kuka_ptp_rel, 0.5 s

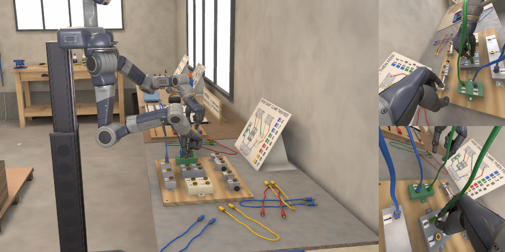R joints 47 9 -30 97 37 -87 -52, 436 -223 954, -5 5 -100, 76 65 -1, 2, tips 16 32 125, 17 54 126, 7 44 66, -10 42 59, -22 40 54. L joints 25 56 -79 88 56 -60 5, 485 -39 1034, -6 -5 -100, -59 81 -1, 14, tips 15 -26 124, 15 -67 125, 6 -43 74, -10 -40 66, -22 -39 59. Torso joints 740. Base. Camera 195 -1951 1524, 14 96 -25, 99 -14 -1

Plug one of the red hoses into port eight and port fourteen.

R: PTP_REL {A1 2.33, A2 7.94, A3 0.17, A4 3.32, A5 4.85, A6 -8.75, A7 4.96}
R: GRIP(14.4)
R: SET_thumb({thumb_x -1.2, thumb_y -3.9, thumb_z -1.1})
R: SET_index({index_x -2.1, index_y 9.3, index_z -1.5})
R: SET_middle({middle_x -1.0, middle_y -0.7, middle_z 6.2})
R: SET_ring({ring_x 0.1, ring_y -0.3, ring_z 4.8})
R: SET_little({little_x -0.3, little_y 0.0, little_z 3.1})
L: PTP_REL {A1 2.62, A2 0.59, A3 0.08, A4 4.35, A5 -0.69, A6 -2.69, A7 2.22}
L: GRIP(13.5)
